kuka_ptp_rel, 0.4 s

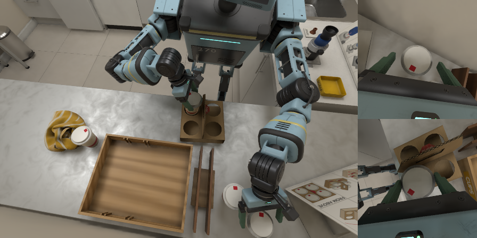R joints 102 33 -54 119 -87 95 -6, 425 -68 135, 2 42 -91, 100 -3 1, 83. L joints 116 12 -74 42 -135 70 52, 812 221 107, 63 23 -75, 34 -94 0, 108. Torso joints 386. Base. Camera 801 -25 726, -42 -12 -90, -21 98 -4

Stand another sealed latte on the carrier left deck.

R: PTP_REL {A1 -3.77, A2 0.79, A3 -2.02, A4 1.14, A5 -3.96, A6 -2.49, A7 -1.32}
R: GRIP(77.1)
L: PTP_REL {A1 -0.28, A2 -1.65, A3 0.10, A4 -4.15, A5 0.21, A6 -2.26, A7 -1.50}
L: GRIP(78.4)
